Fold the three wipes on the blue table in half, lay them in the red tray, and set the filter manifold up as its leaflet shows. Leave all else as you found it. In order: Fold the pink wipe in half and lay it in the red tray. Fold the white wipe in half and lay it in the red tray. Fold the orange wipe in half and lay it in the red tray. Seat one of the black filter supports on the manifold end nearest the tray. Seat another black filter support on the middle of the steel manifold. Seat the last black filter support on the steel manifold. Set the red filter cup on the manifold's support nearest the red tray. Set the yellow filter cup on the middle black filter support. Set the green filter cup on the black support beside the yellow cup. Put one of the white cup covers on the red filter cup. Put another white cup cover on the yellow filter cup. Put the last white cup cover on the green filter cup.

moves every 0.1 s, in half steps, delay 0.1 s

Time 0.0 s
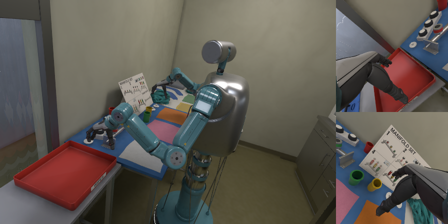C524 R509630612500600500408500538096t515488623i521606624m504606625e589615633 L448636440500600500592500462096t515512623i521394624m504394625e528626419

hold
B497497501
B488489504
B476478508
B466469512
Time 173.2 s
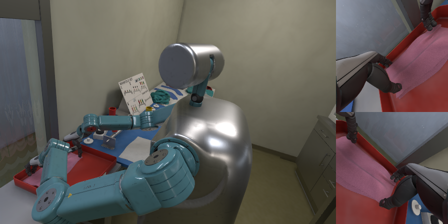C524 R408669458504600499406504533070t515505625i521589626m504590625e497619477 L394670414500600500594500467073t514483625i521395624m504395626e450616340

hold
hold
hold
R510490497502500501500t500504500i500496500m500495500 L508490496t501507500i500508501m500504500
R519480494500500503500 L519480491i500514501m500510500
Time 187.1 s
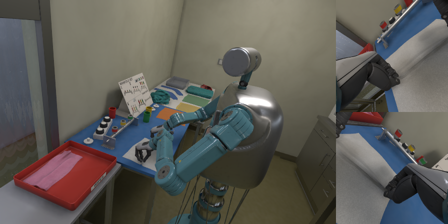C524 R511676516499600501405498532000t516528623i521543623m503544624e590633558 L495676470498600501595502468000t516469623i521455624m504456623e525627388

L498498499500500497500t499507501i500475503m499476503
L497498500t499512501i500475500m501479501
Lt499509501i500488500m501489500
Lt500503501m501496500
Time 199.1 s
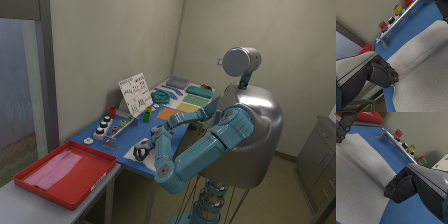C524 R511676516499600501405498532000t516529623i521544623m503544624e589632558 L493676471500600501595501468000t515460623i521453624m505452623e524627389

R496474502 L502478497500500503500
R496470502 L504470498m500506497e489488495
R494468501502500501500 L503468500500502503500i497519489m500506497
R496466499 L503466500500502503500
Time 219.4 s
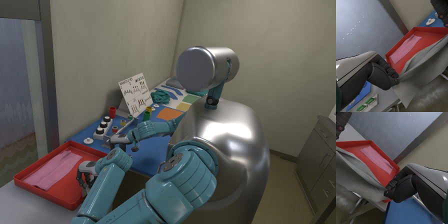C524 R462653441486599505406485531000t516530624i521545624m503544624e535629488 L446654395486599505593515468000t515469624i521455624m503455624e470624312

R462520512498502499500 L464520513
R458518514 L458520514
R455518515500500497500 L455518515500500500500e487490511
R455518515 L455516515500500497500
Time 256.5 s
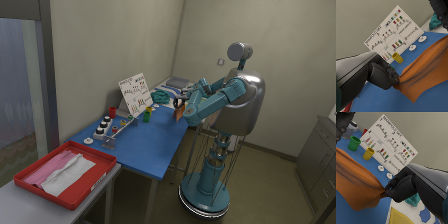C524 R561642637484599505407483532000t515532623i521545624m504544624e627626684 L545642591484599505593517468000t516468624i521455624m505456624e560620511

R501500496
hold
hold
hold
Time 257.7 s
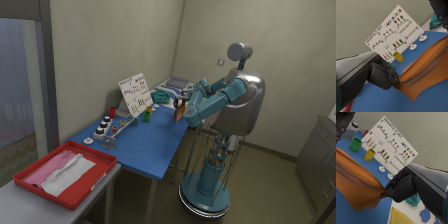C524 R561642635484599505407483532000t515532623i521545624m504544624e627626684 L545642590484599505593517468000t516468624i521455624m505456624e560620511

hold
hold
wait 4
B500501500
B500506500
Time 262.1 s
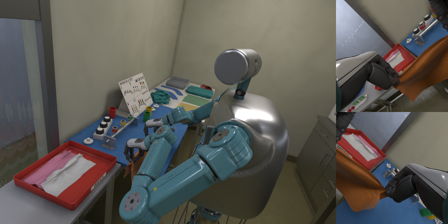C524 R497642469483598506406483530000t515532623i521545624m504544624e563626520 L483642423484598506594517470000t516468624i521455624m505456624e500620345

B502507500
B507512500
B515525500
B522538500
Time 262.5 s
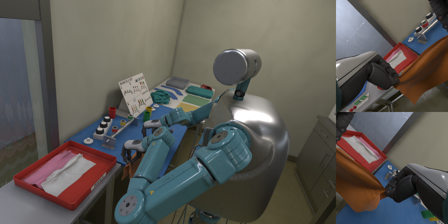C524 R494641466483598505406482530000t515532623i521545624m504544624e558626515 L479641420483598505594518470000t516468624i521455624m505456624e495620340

B526546500
B528550501
B528550501
B526546500
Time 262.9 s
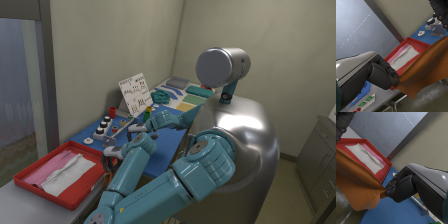C524 R475642449483598505406482530000t515532623i521545624m504544624e540626499 L460642403483598505594518470000t516468624i521455624m505456624e477620324

B522539500
B516528500
B508515500
hold
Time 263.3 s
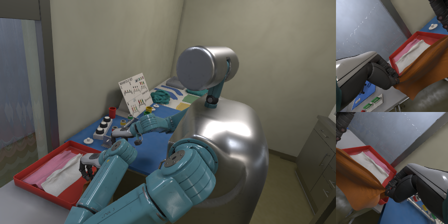C524 R463642439484598506406483530000t515532623i521545624m504544624e528626489 L449642393484598506594517470000t516468624i521455624m505456624e466620314

hold
hold
hold
hold
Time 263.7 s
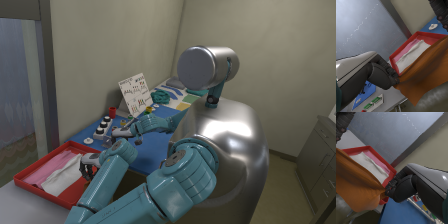C524 R464642440483598505406482530000t515532623i521545624m504544624e529626489 L450642394483598505594517470000t516468624i521455624m505456624e467620314

hold
hold
hold
hold
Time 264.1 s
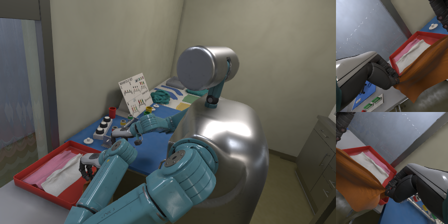C524 R464642440483598505406482530000t515532623i521545624m504544624e529626489 L450642394483598505594518470000t516468624i521455624m505456624e467620314

hold
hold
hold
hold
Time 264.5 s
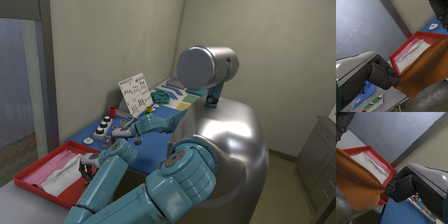C524 R464642439483598505406482530000t515532623i521545624m504544624e529626489 L450642394483598506594518470000t516468624i521455624m505456624e467620314

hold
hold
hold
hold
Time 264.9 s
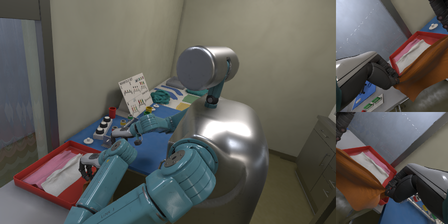C524 R464642439483598505406482530000t515532623i521545624m504544624e529626489 L450642394483598505594518470000t516468624i521455624m505456624e467620314

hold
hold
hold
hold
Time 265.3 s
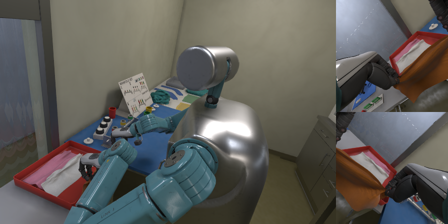C524 R464642439483598505406482530000t515532623i521545624m504544624e529626489 L450642394483598505594518470000t516468624i521455624m505456624e467620314

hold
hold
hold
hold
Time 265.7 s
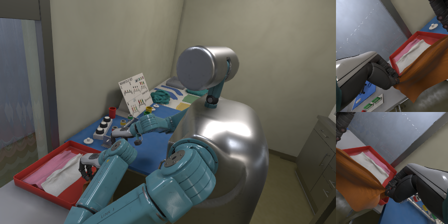C524 R464642439483598505406482530000t515532623i521545624m504544624e529626489 L450642394483598505594518470000t516468624i521455624m505456624e467620314

R500508500 L500508500
R499516502 L499516502
R500522503500502497500 L497522500498502499500
R498524503 L494524501
R496526502498502499500 L493526503500502497500
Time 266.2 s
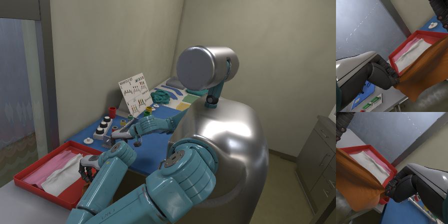C524 R464645440484599505406484530000t515532623i521545624m504544624e530627489 L449645394484599505594517469000t516468624i521455624m505456624e468621313

R495526504498504499500 L490526503
R492526504 L487524505
R487524505 L484522506500502500500
R480522508 L479522509500502497500
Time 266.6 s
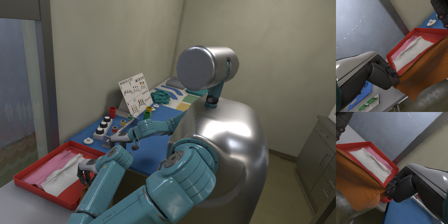C524 R463651441485599505407485532000t515532623i521545624m504544624e532628489 L447650395485599505594516469000t516468624i521455624m505456624e469622312

R471520509500500497500 L471522509
R465520512 L465520512
R459518513 L462518512
R461518514 L461518514500500500500e490492510
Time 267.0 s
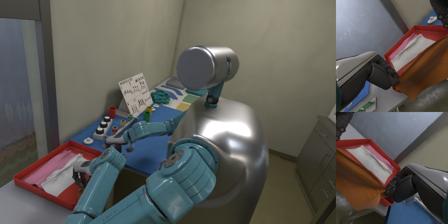C524 R456655443487599505406486532000t515532623i521545624m504544624e531628488 L441655397486599505594514468000t516468624i521455624m505456624e468622314

R461518514500500500500 L462518515
R462518512e484490501 L464518513500500497500
R462516512498500499500e483490500 L462516512
R462516515 L459514513
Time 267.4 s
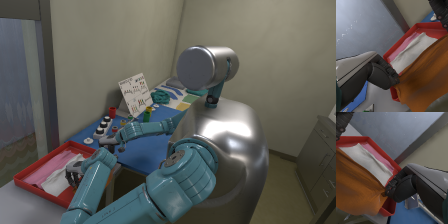C524 R447659446487599504406487532000t515532623i521545624m504544624e527626488 L432659400488599504594513468000t516468624i521455624m505456624e466620316

R461514514 L461516514
R462516512 L462516512
R462516512500500497500 L462514512501500498500
R461514514 L462514512500500497500
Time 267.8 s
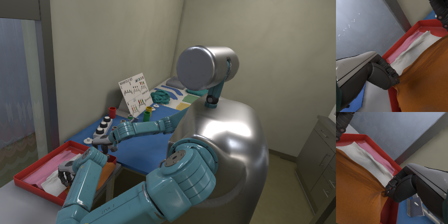C524 R440662448488599504406487532000t515532623i521545624m504544624e524626486 L424662402488599504594513468000t516468624i521455624m505456624e465620320

R462514515 L462514515
R464514513498500499500 L464514513498500499500
R465512512 L465512512500500497500
R467512511500500497500 L467512511
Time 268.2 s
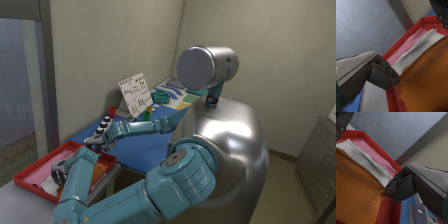C524 R432665451490599503406489532000t515532623i521545624m504544624e520624484 L417665405490599503594510468000t516468624i521455624m505456624e464619325

R471514509 L469514510500500497500
R474514509498500499500 L474516509
R477516508 L478516507
R481518506 L483516507
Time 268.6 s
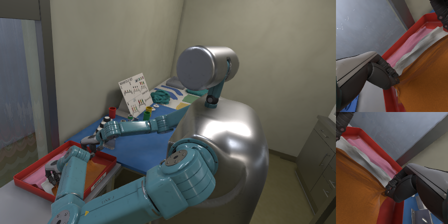C524 R426668453492600503406491532000t515532623i521545624m504544624e517623481 L411668407492600503594508468000t516468624i521455624m505456624e463619329

R484518506 L484516506e496496512
R488516503 L487516505e496496509
R490514503 L490514503
R493508503 L494510501
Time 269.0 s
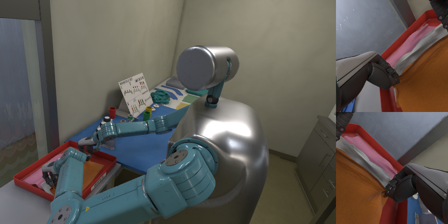C524 R423672454491600502406491532000t515532623i521545624m504545624e515623479 L407672408492600503594509468000t516468624i521455624m505456624e462618331

hold
L500502500
hold
R502502501501500498500
hold
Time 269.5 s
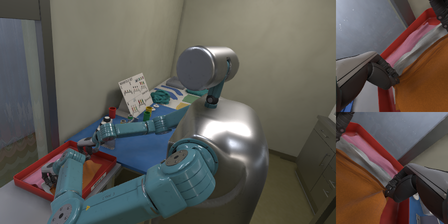C524 R423672454492600503406491532000t515532623i521545624m504545624e515623479 L407672408492600503594509468000t516468624i521455624m505456624e462618331

R500500500
hold
hold
L502500501
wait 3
Rt503525490i497485492m501494496 L499500502t503472488i497515492m500506496
R497498500t502513496i499500498m500506499 L497498500t501485495i499500499m499494500
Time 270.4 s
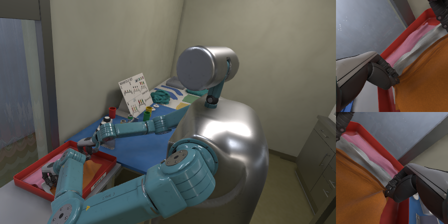C524 R423672454492600503406492532000t515532623i521545624m503544624e515623479 L407672409492600503594509468000t516468624i521455624m505456624e462618331

R494498501t501498501i500518502m500518501 L494496501t500501500i500482502m499482501
R493498503t500492502i501525503m500522502 L494496501t499508501i500476503m499478502
R494496501t500488502i500523500m501520501 L494496501t499512501i500477500m499479501
R494494501t500492501i500511500m501510500 L496496502t500509501i500488500m499489501
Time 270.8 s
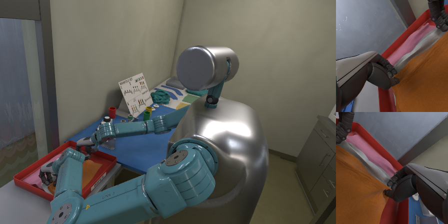C524 R422672455492600503406492532023t515528624i522567626m503565625e514623479 L406672409492600503594509468023t515472624i521434626m505434625e462618332

R494496501t500497500i499502499m501504500 L495496504t500503500i500497499m500497500
R496496502 L495496504i500501500
R496496502 L494496501m500501500
L497496500
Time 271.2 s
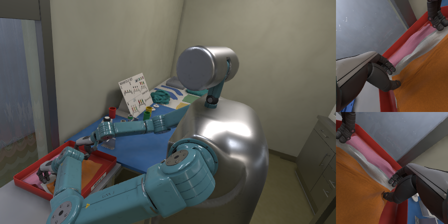C524 R421671455492600503406492532030t515525624i521569625m504569625e513622479 L405671409492600503594509468030t515476624i521431625m504431625e462617332

R497498500 L497498500
hold
hold
hold
R500492500 L500492500
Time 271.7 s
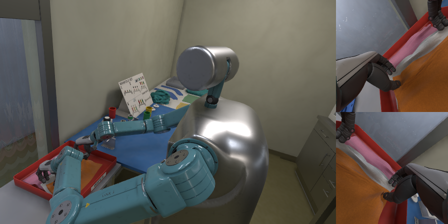C524 R420671455492600503406492532030t515525624i521569625m504569625e513622478 L405671409492600503594509468030t515476624i521431625m504431625e462617333

R500484500498500499500e496490509 L500484500500500497500
R500478500500500497500 L501478498
R503478500500500497500 L504478498498500496500
R510478497500500497500 L510478497
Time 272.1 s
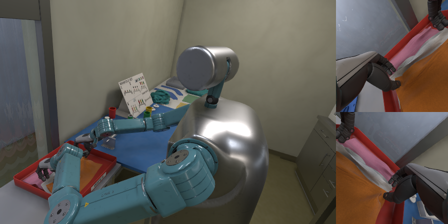C524 R420667455493600502406493532030t515525624i521569625m504569625e512620480 L405667409494600502594507468030t515476624i521431625m504431625e460616332

R515478496500500497500 L513478495
R516482494500500497500 L516482494500500497500
R516488494 L516488494
R511494495498500499500 L510494497
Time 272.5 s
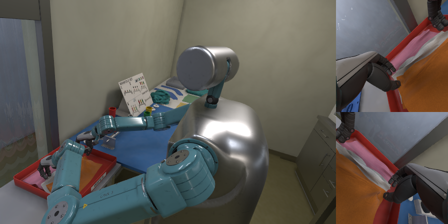C524 R424663454495600502406494532030t515525624i521569625m504569625e513620482 L408663408495600502594505468030t515476624i521431625m504431625e460615330

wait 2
L500500500
R500500500
R503498500 L503500500t500506500i500494500m500494500
R504498498 L510500497t500511500i500489500m500488500
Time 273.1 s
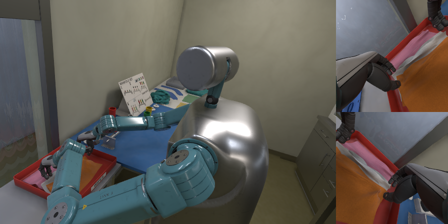C524 R424663454495600501406495532030t515525624i521569625m504569625e514620482 L409663408495600502594505468030t515476624i521431625m504431625e460615330

R507496497 L517500497500500503500t500516500i500484500m500484500
R510496497 L522500496t500517500i500483500m500483500
R512494497 L525502496500500503500
R513494495 L525504496500500503500i500494500
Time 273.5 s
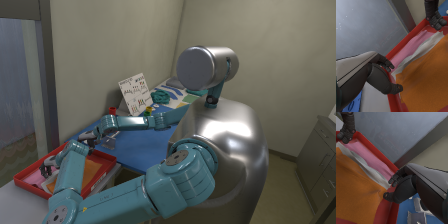C524 R426662453495600501406495532030t515525624i521569625m504569625e515620483 L413663407493600502594507468069t515495624i521411626m504411626e461617327

R516492494 L525504496500500503500
R516492494 L523504495500500503500
R516492494 L522506496500500503500e504504488
R515492493 L520508497500500503500
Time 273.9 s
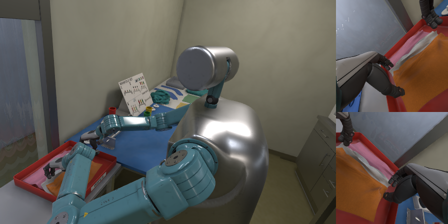C524 R429660452495600501406495532030t515525624i521569625m504569625e516621484 L417663406491600503594509468073t515497624i521409626m504409626e463619325

R515492493 L517510497
R516492494 L514514498502500501500
R513492495 L511518498
R513492495 L510522497
